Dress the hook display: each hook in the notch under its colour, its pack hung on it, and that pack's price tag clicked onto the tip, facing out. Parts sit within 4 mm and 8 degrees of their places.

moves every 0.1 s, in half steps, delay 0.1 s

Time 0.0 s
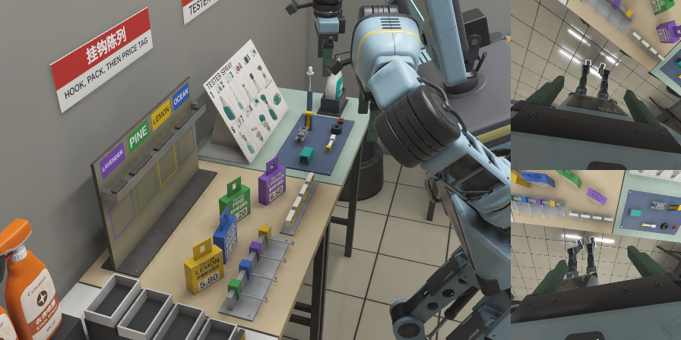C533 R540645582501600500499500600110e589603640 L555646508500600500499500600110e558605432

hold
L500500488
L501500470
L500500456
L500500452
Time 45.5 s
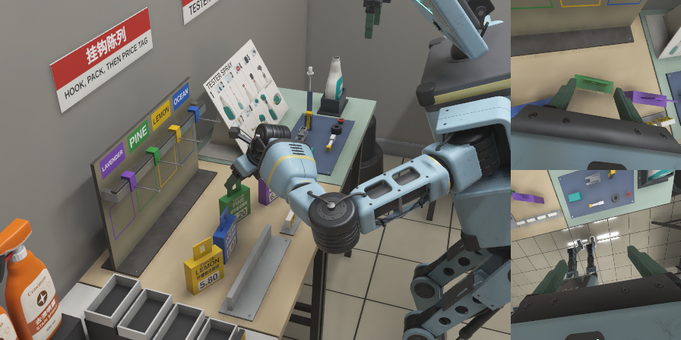C533 R580645645501600500533500594110e646603682 L481720563457582538567500574070e536682472

L482532516500498500500
L484524512
L491514507
hold
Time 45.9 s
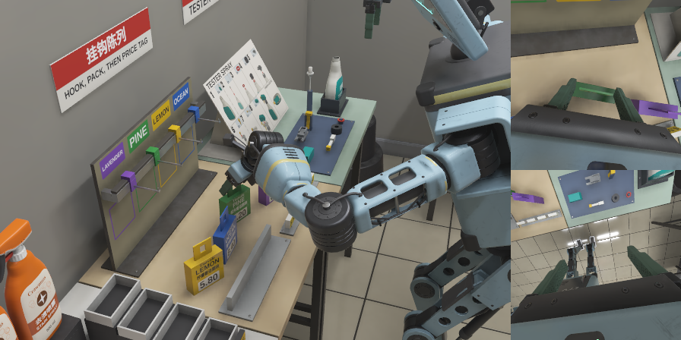C533 R580645645501600500533500594110e646603682 L478725565457582538566500575070e535685475

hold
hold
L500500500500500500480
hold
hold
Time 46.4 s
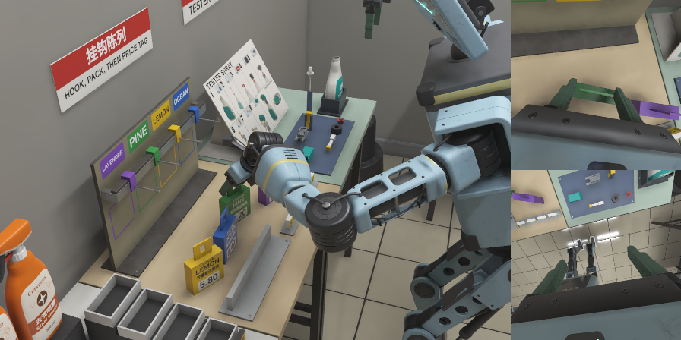C533 R580645645501600500533500594110e646603682 L478726565457582538566500575054e535685476

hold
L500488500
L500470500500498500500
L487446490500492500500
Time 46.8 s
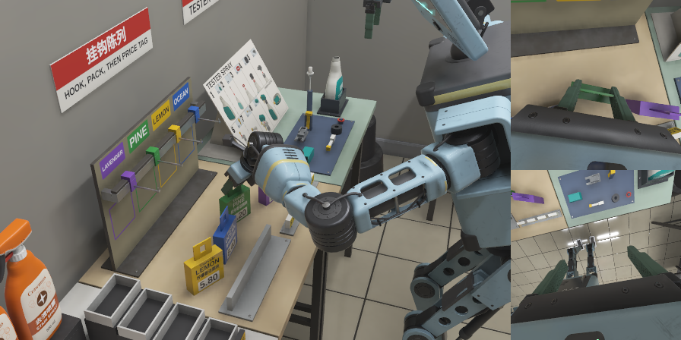C533 R580645645501600500533500594110e646603682 L478725565457582538567500575051e535685476

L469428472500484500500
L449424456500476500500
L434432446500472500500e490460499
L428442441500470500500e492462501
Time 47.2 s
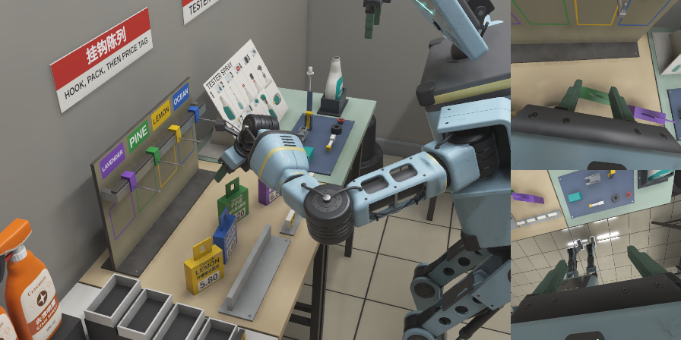C533 R580645645501600500533500594110e646603682 L469709558452582532555500583050e533676475

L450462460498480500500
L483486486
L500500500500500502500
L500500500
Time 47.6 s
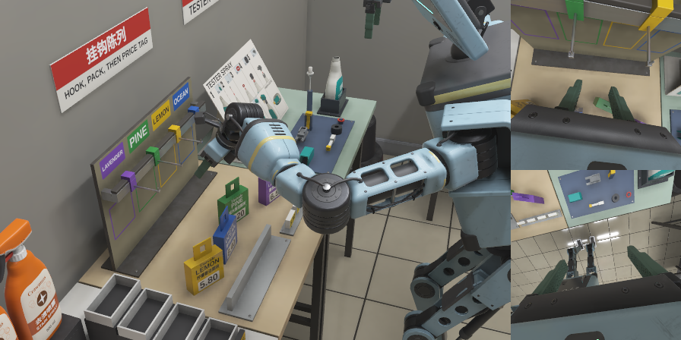C533 R580645645501600500533500594110e646602682 L461702552449582525545501589050e532673476

hold
L502502500500500500520
L513508506500504500500
L527516511500508500500
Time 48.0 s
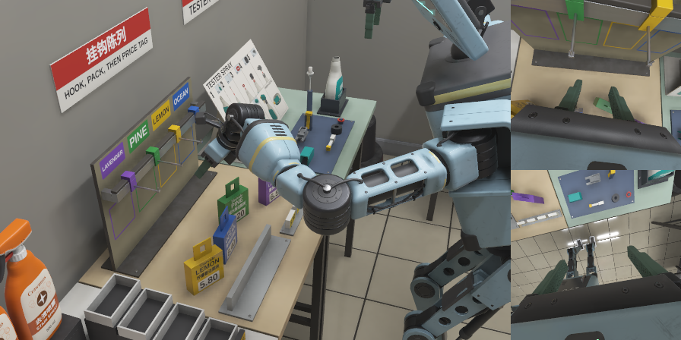C533 R580645645501600500533500594110e646602682 L461702552448582526545501589051e532673476

L544530517500516500500
L562542523500520500500
L567544526500522500500
L564542525500522500500
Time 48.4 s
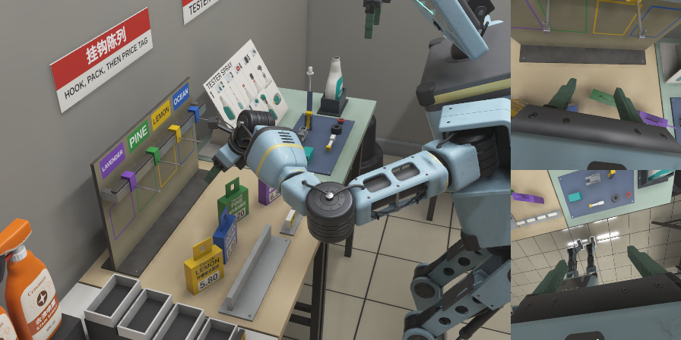C533 R580645645501600500533500594110e646602682 L471709555451582531555501584070e534677472

L548532520500516500500
L531520512500510500500
L513508506
hold
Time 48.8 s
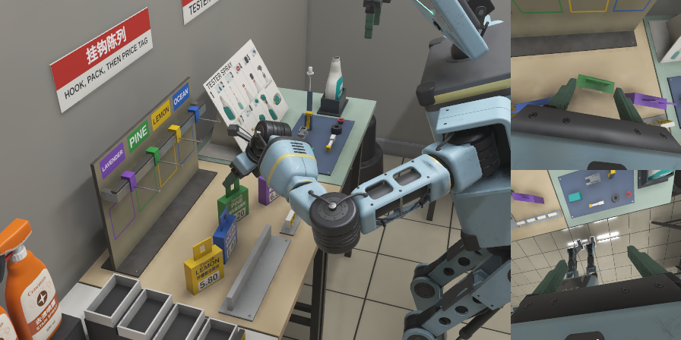C533 R580645645501600500533500594110e646602682 L481715560455582537565501576070e536681470

L500500500500500498500
hold
L500500500
L498504502
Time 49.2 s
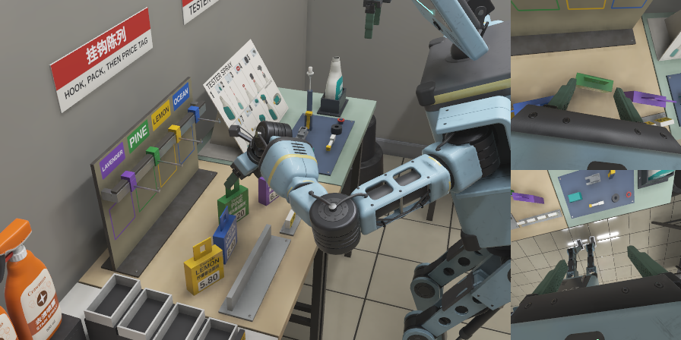C533 R580645645501600500533500594110e646602682 L482716560456582537565501576070e536681470

L493512505
L489522511
L484532514
L480534518
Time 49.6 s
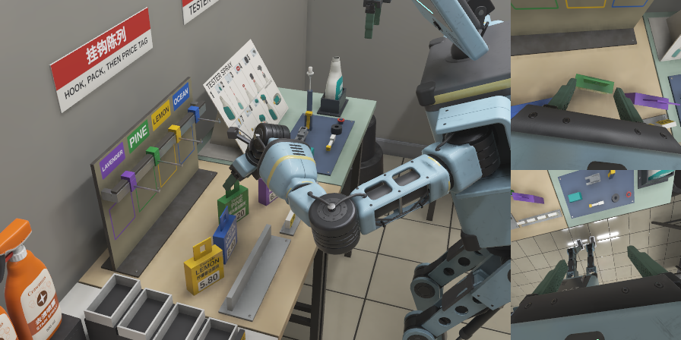C533 R580645645501600500533500594110e646602682 L480719561456582537565501576070e536683472

L482530516
L486524513502502500500e497504512
L493514505
hold
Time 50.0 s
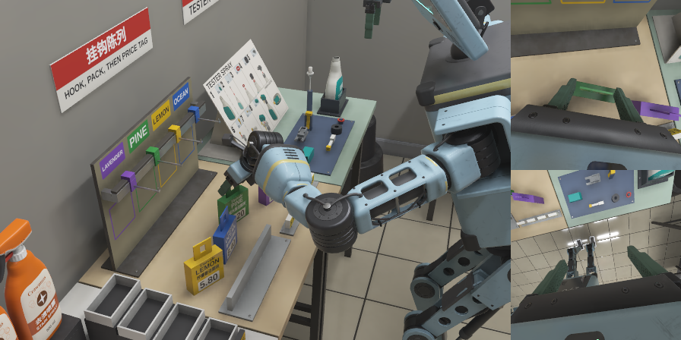C533 R580645645501600500533500594110e646602682 L477725564456582537565500576070e535685475

hold
L502500500500500500497
hold
L500500500500500500497
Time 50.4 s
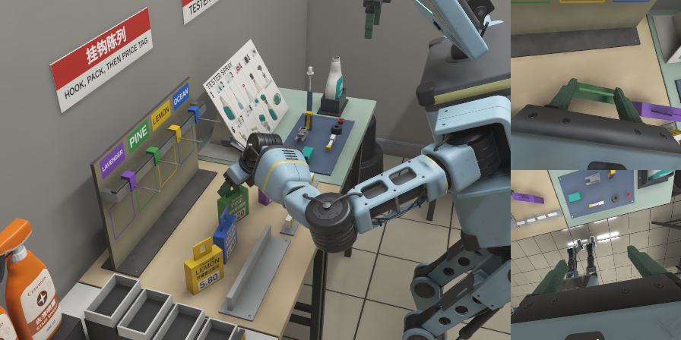C533 R580645645501600500533500594110e646602682 L477726565456582538566500575067e535685475

hold
L500500500500500500497
hold
L500500500500500500497
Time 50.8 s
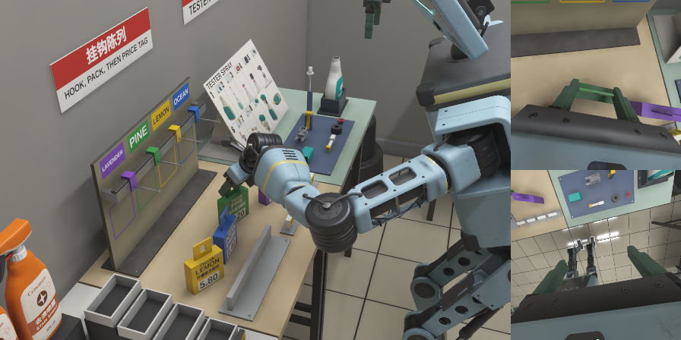C533 R580645645501600500533500594110e646603682 L477726564456582538566500575062e535685475

hold
L500500500500500500497
hold
L500500500500500500497
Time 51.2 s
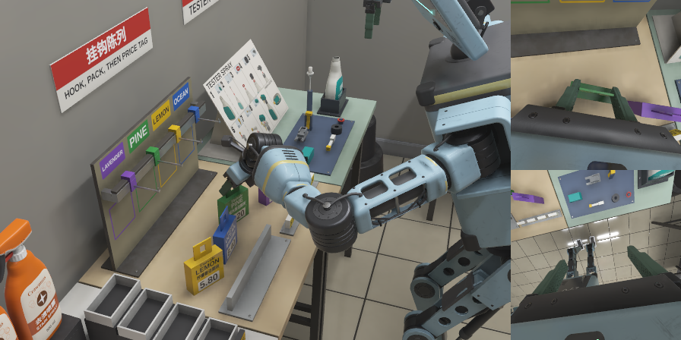C533 R580645645501600500533500594110e646603682 L477726564456582538566500575056e535685475

hold
L500496500500500500497
L498478500500498500500
L494456495500496500500
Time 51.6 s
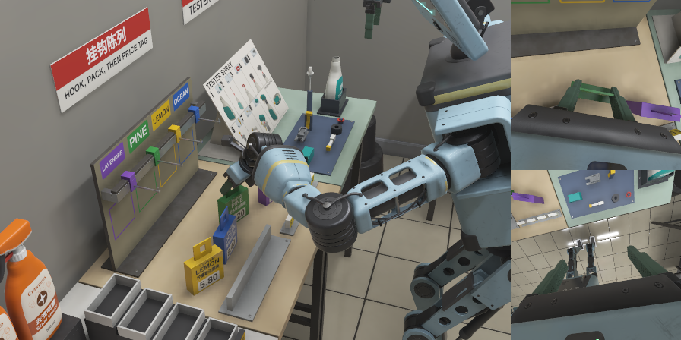C533 R580645645501600500533500594110e646603682 L477725564456582538565500576052e535685475

L478434481500488500500
L460422465498478500500
L441426451500474500500
L432436444500472500500
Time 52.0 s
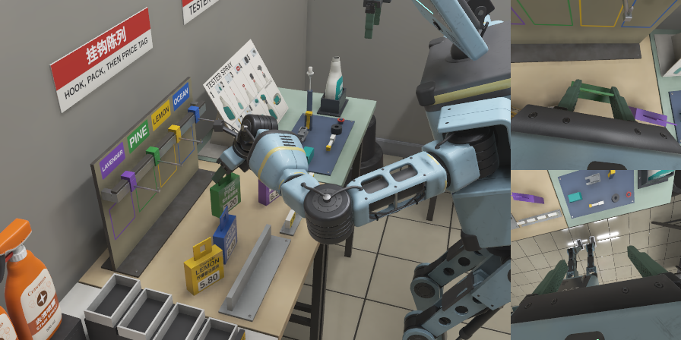C533 R580645645501600500533500594110e646602682 L468708558451582531554500584051e533677475

L428442439500472500500
L432444444500472502500e491464507
L448458458500478502500
L465470472500486500500
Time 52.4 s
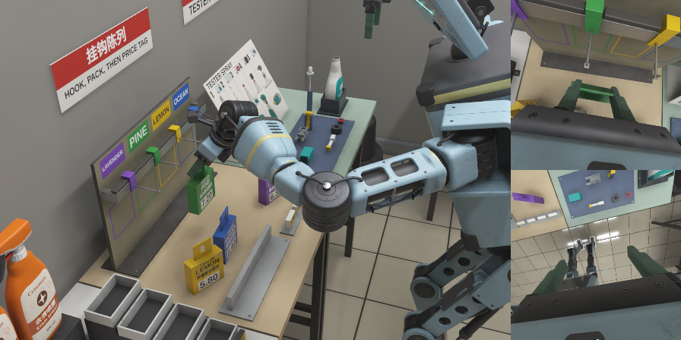C533 R580645645501600500533500594110e646602682 L454697546446582521536500593051e531671477

L482486484
L493494493
hold
hold
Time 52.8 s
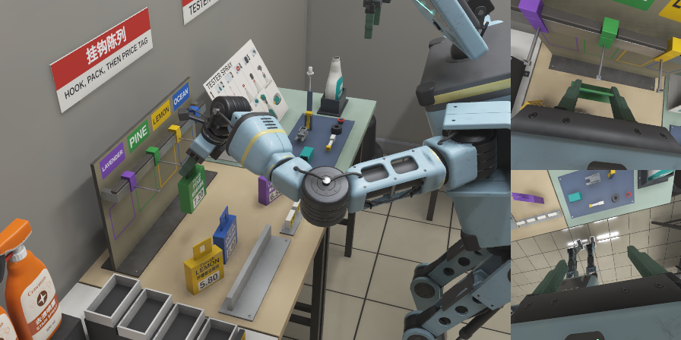C533 R580645645501600500533500594110e646602682 L452695543446582519534500594051e531670477

L498498502
L491498505500500502500
L483498510500500504500
L470498515
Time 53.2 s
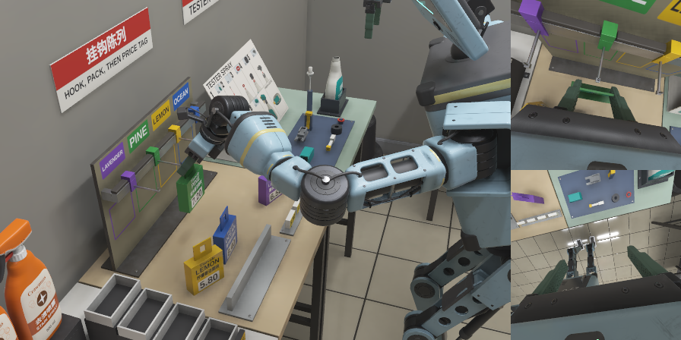C533 R580645645501600500533500594110e646602682 L450695544445581519534501594051e531669478

L458500517
L454504519
L456510517
L468512512
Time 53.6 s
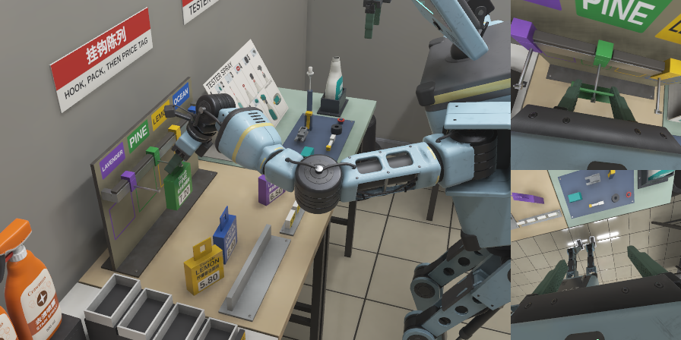C533 R580645645501600500533500594110e646602682 L440696548445581519534501594051e528668489

L483514506
L494508501
hold
hold
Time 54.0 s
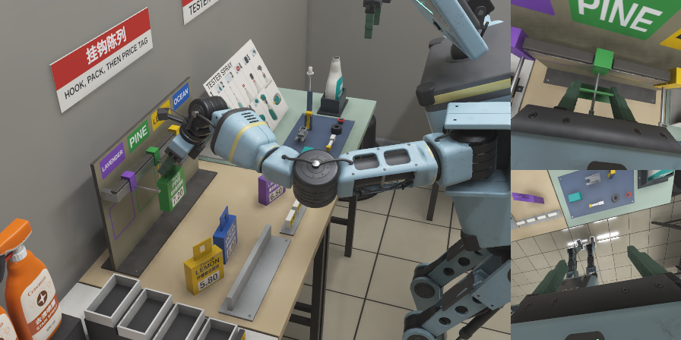C533 R580645645501600500533500594110e646602682 L438698549445581519534501594051e528669492

L500500500
L500502500500500500511
hold
hold
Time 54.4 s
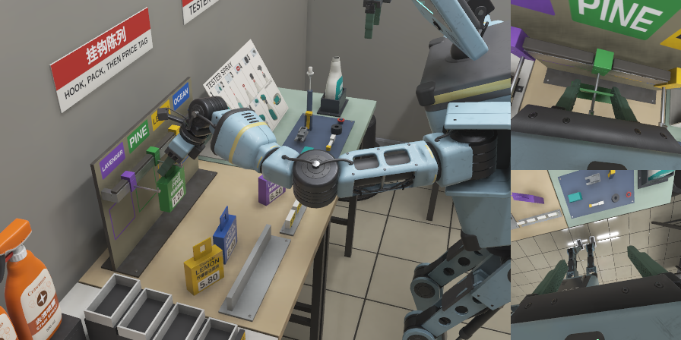C533 R580645645501600500533500594110e646602682 L438698549444581519534501594062e528669492

hold
L502498498
L511486495
L523478491500498500508
L543490479e510500449
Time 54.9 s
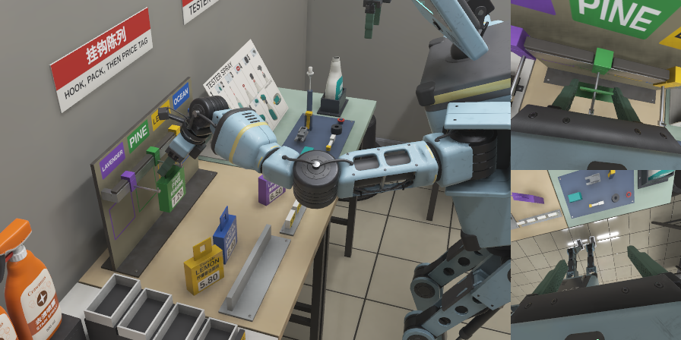C533 R580645645501600500533500594110e646602682 L439697549444581519534501594062e528669491

L560514469e518512428
L571534460500498498500
L579548457
L582552455500498498500
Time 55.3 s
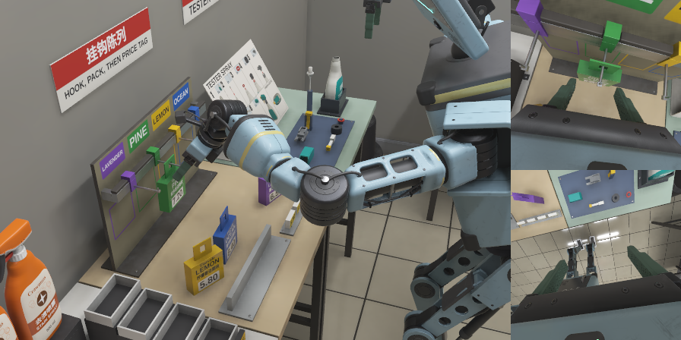C533 R580645645501600500533500594110e646602682 L453700541444581518532501595070e534673472

L582552455
L582552455500498496500
L579550457e544506431
L562540465
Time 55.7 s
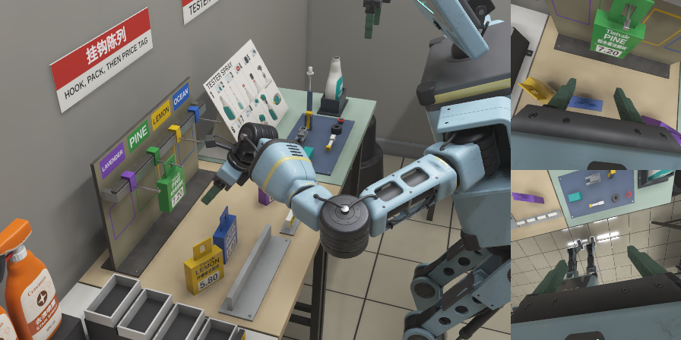C533 R580645645501600500533500594110e646602682 L471711532445582518531500595070e543676456

L541526477500498498500
L519512490
L506506499
hold
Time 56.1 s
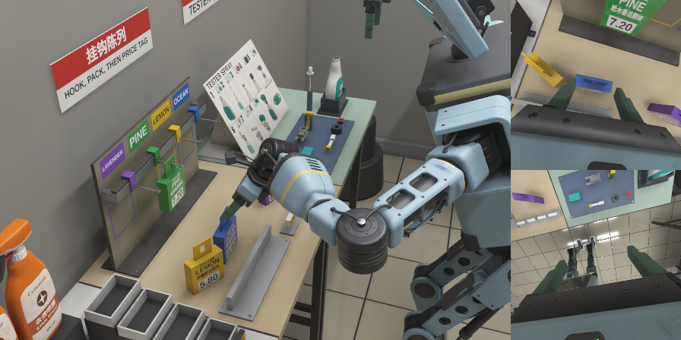C533 R580645645501600500533500594110e646602682 L479715527445582517530500595070e546677451

hold
L494510501
L485522504
L479532506
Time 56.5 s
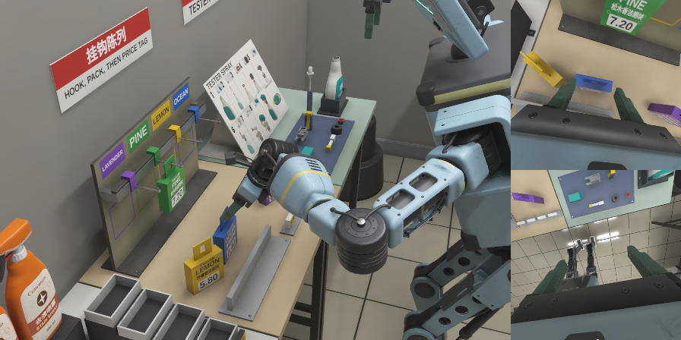C533 R581645645501600500533500594110e646602682 L478717528446582517530500595070e546678452

L477536507
L479534508
L485526506500500502500
L492514501
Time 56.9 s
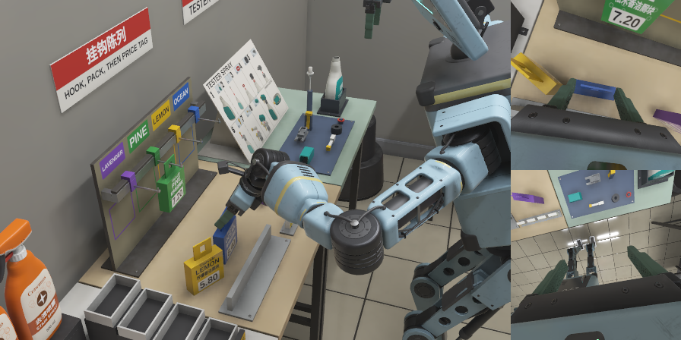C533 R580645645501600500533500594110e646602682 L473724529445582517530500595070e545681455

hold
hold
hold
L500500500500500500479
hold
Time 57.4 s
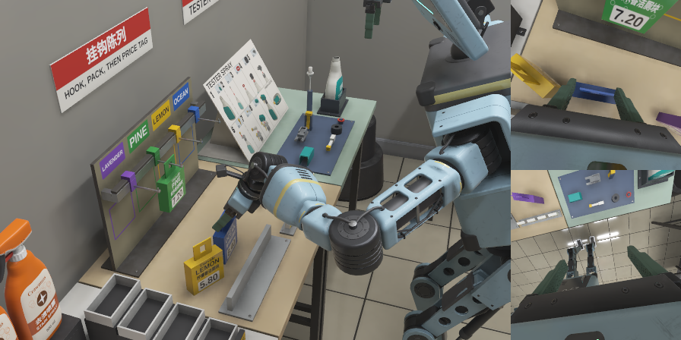C533 R580645645501600500533500594110e646602682 L473725529445582517530500595070e545681455

hold
hold
L500490502
L500470502
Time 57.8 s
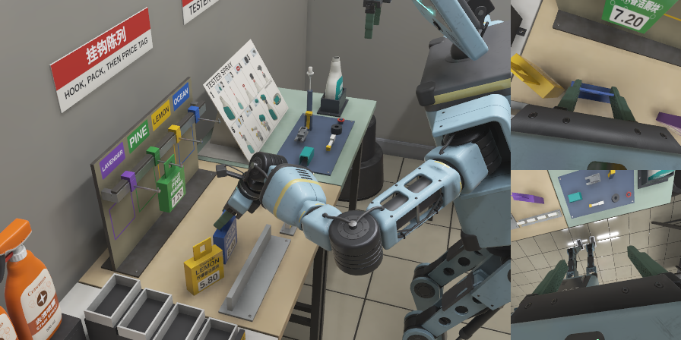C533 R580645645501600500533500594110e646602682 L473725529445582517530500595051e544681455

L500450516
L501438542
L500440572500502500500e462484554
L499454593e458488570
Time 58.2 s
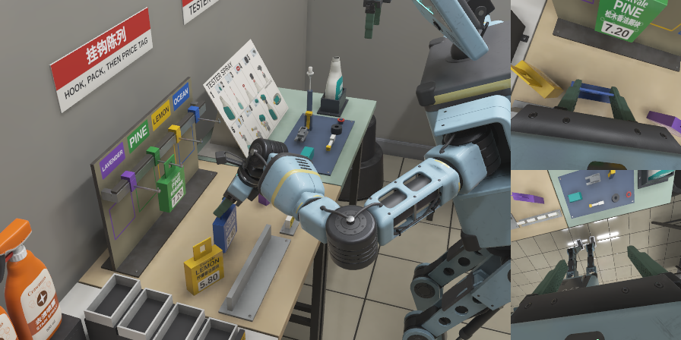C533 R580645645501600500533500594110e646602682 L473716534445582517530500595051e542679458

L499468600e458494584
L498472604500502500500
L500470605
L500468605
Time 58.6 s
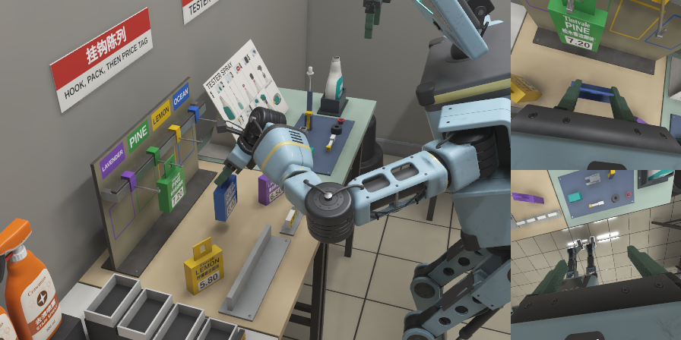C533 R580645645501600500533500594110e646602682 L472707558446582518532500595051e531677482

L500470605500502502500
L500470605e485476599
L500470605500502500500e491472600
L500468603e499472600
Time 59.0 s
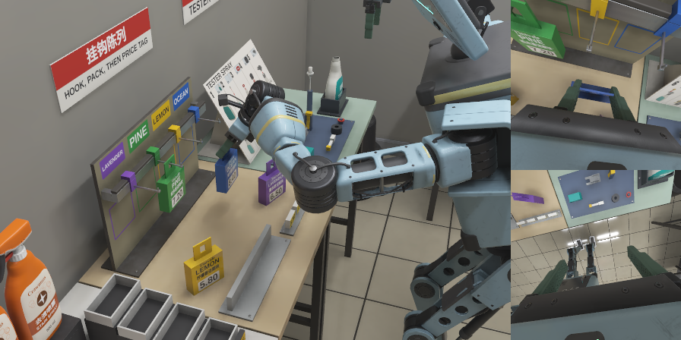C533 R580645645501600500533500594110e646602682 L472700581445582518533501595051e528672504

L500474591500502500500e504478589
L500478566e507480565
L502490538
L500492518
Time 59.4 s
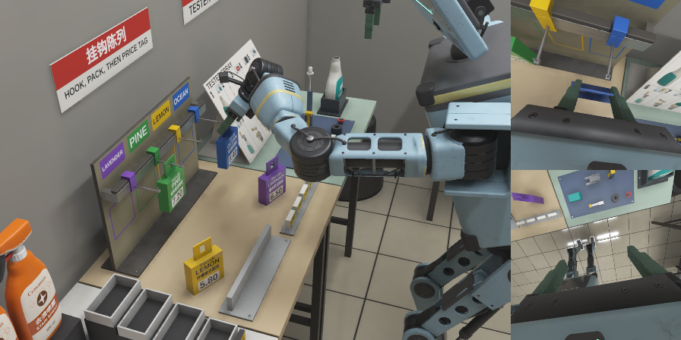C533 R580645645501600500533500594110e646602682 L472695599446582519534501594051e529668519

L499500506
hold
hold
hold
L491498505502502502500
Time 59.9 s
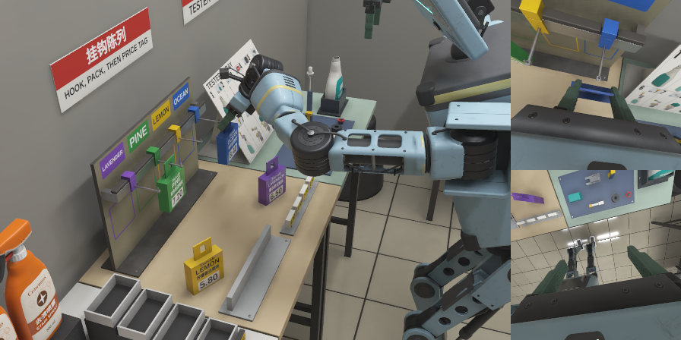C533 R580645645501600500533500594110e646602682 L472695600446582519534501594051e529668520

L483498510
L470500513
L458500517
L452504519
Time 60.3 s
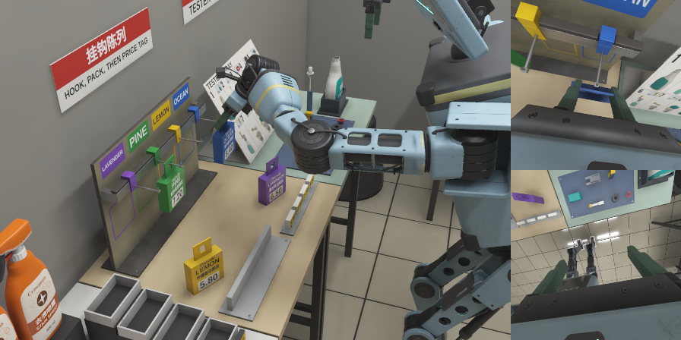C533 R580645645501600500533500594110e646602682 L468695602445581520534500594051e529667523

L456510519
L468514512
L483514506
L494508501
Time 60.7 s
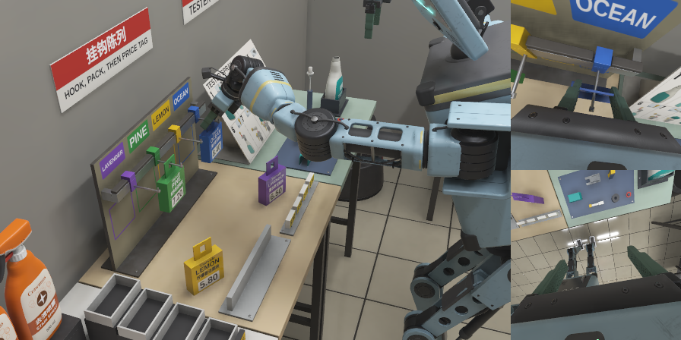C533 R580645645501600500533500594110e646602682 L458697606445581520534500594051e532665533

hold
hold
L500500500500500500511
hold
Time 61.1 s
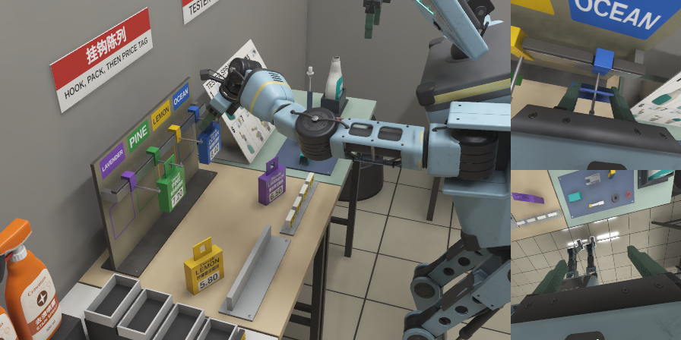C533 R580645645501600500533500594110e646602682 L458698606445581520534500594051e532665533

hold
hold
L506494497
L515482494
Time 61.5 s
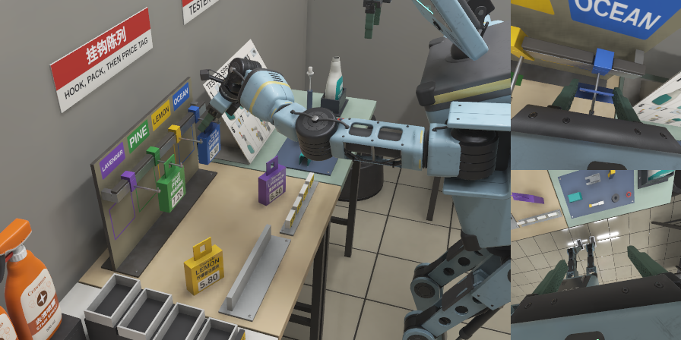C533 R580645645501600500533500594110e646602682 L458698606445581520534500594062e532665533

L530482487500502500508
L550494482500508500500
L567516474500512500500e482526426
L580532469500516498500
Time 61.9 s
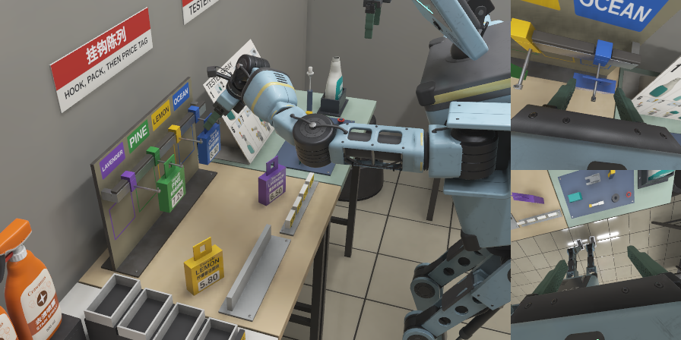C533 R580645645501600500533500594110e646602682 L467696603445581522538500592070e529669521

L586540466500518498500
L588542468498518498500
L588542468498516498500
L588542468500516498500e505530438
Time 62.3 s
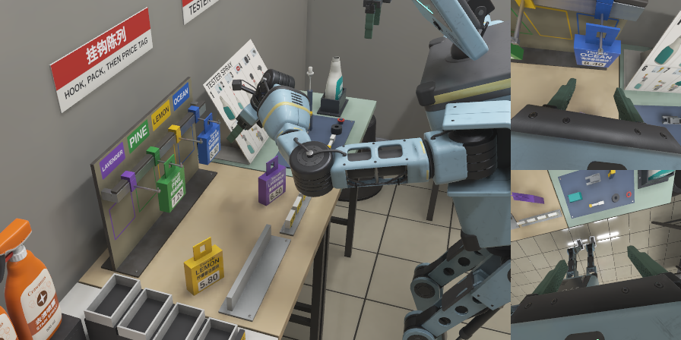C533 R580645645501600500533500594110e646602682 L485704596449581529550501587070e529677505

L586544468500518498500e507526440
L586542468498518498500
L576536472498516498500
L555526480500512498500
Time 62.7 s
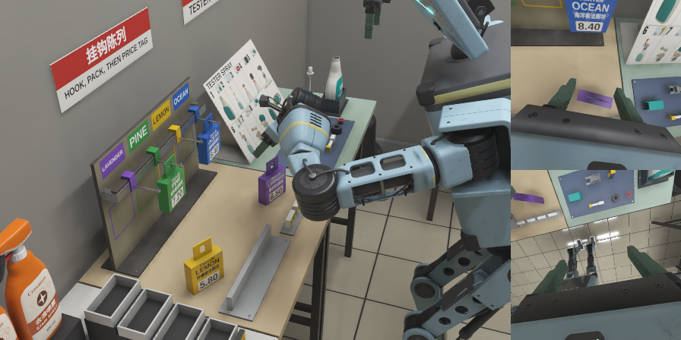C533 R580645645501600500533500594110e646603682 L504713589454582535560500580070e530683493

L531516490500506498500
hold
L502502500
hold
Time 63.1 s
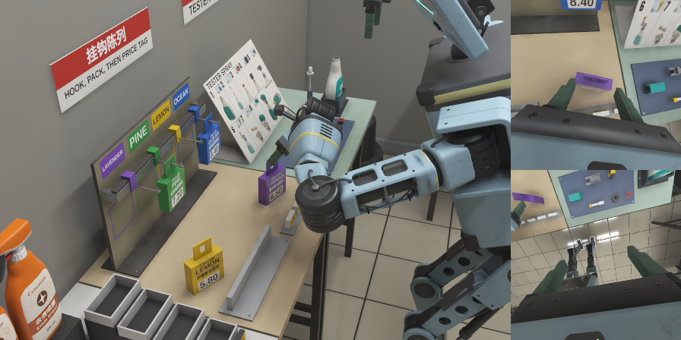C533 R580645645501600500533500594110e646603682 L510715587456582537564500577070e531685491

hold
L493512505
L487524511
L482534516
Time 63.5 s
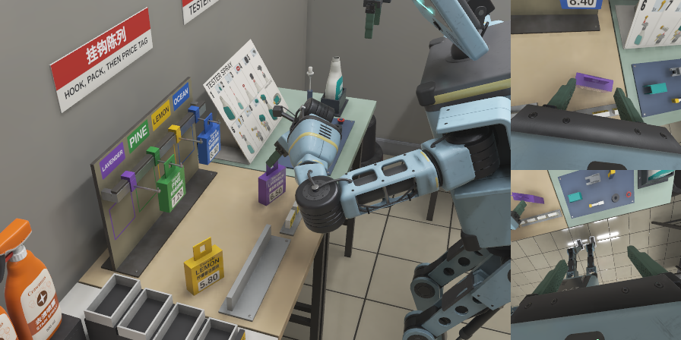C533 R580645645501600500533500594110e646602682 L509718588456582536563500577070e531686492

L478536520
L480534518
L484526512
L491514507
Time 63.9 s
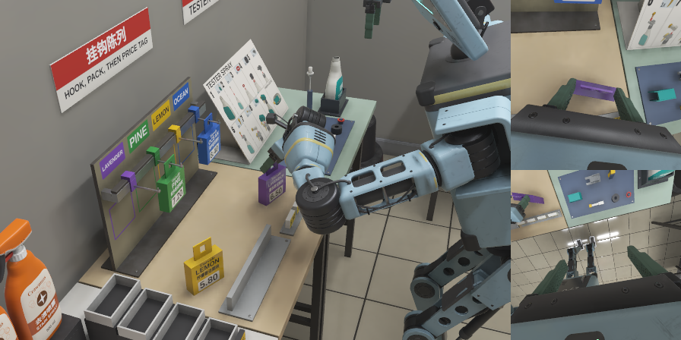C533 R580645645501600500533500594110e646602682 L505725591456582536563500577070e532689495

hold
hold
hold
L500500500500500500479
hold
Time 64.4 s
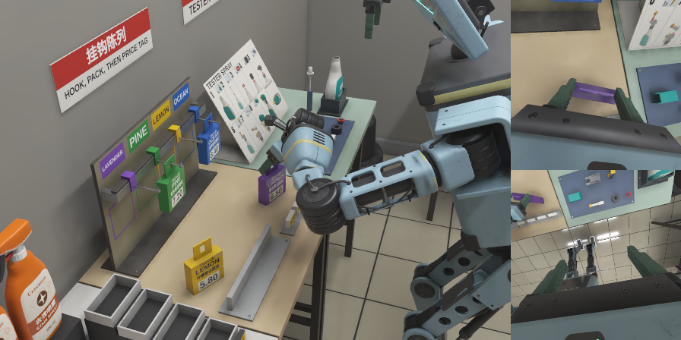C533 R580645645501600500533500594110e646602682 L504726592456582536564500577070e532689495

hold
hold
L500490500e496488500
L500470498
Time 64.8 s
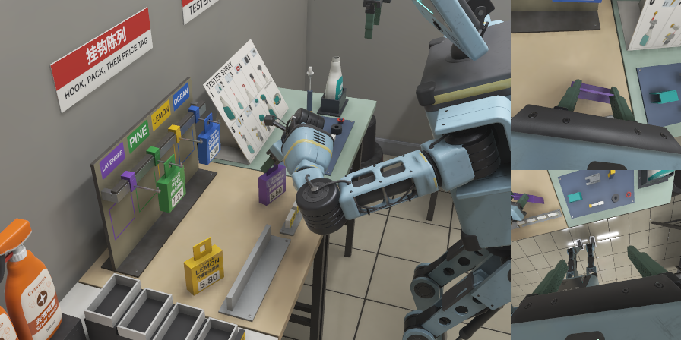C533 R580645645501600500533500594110e646602682 L504726592456582536564500577051e532689496

L487450486500496500500
L472442465500494500500
L454446442500492500500
L440464425500490500500
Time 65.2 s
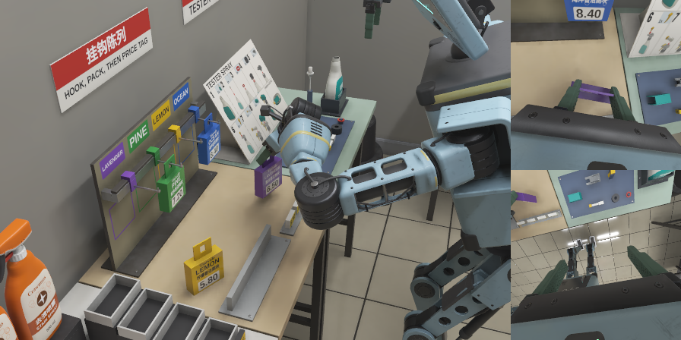C533 R580645645501600500533500594110e646602682 L500715587455582535561500579051e531684493

L431476418500488500500e505476438
L429478415500488500500
L431476418500490502500
L431476418500490502500
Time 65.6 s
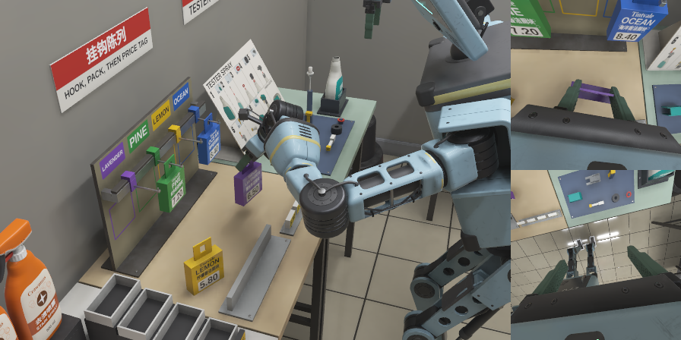C533 R580645645501600500533500594110e646603682 L485709568452582531554500584051e532679480

L431478416500490500500
L429478415500488500500e511478461
L429478415498488500500e510476467
L431476418500490500500
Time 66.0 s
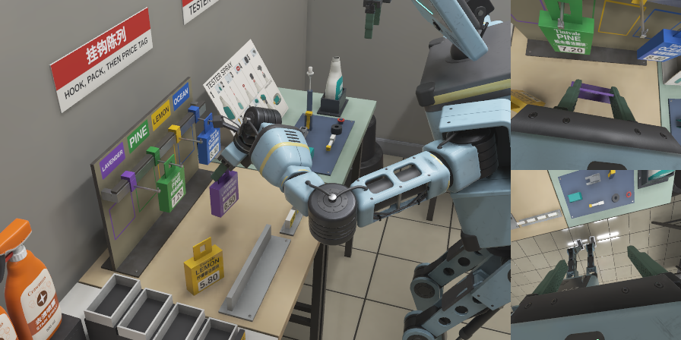C533 R580645645501600500533500594110e646603682 L470704549449582527547500588051e535675470

L431476418500490502500
L431478416500488502500
L431476416500488500500
L431478416500490500500
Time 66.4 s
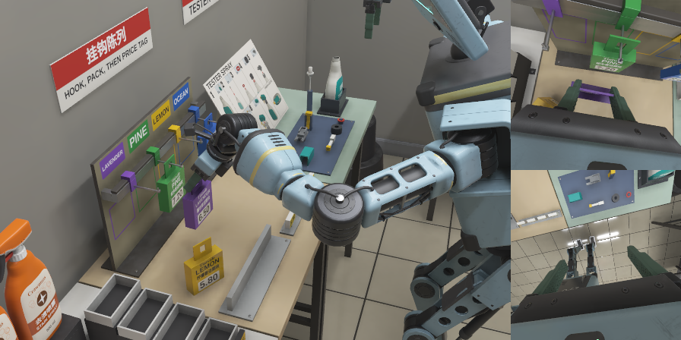C533 R580645645501600500533500594110e646602682 L453698528447582522538500592051e536671465

L442480429500492500500
L456484447500492500500e496482504
L473492469
L488496484498498502500
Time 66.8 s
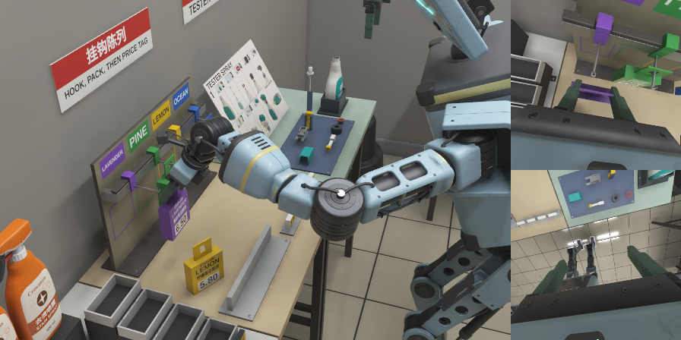C533 R580645645501600500533500594110e646603682 L443695516446582520534500594051e536669465

L496498496
hold
hold
L491500505
L481498510502500502500
